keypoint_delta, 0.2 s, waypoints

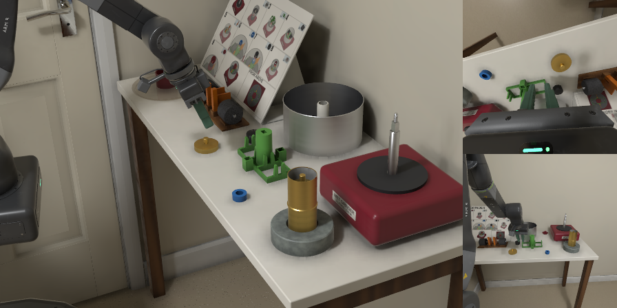R -93 793 1566, 35 93 8, -24 1 97, 19. Base. Camera 1683, -2 49 87, 100 5 0

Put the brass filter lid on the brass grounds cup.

R479514536499500506496500505 B500500500
